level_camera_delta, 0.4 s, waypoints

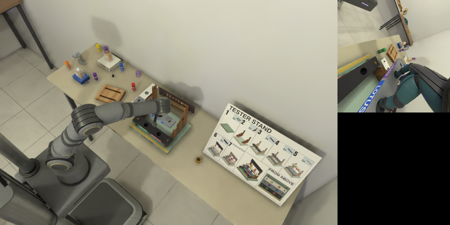R -69 1014 702, 23 94 25, -78 2 63, 37, tips 14 5 104, 13 72 105, 5 38 53. Base. Camera 1171, 0 83 56, 100 0 0

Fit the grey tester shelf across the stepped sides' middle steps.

R521527490502499501485t501523497i501478497m500500500 B500500500
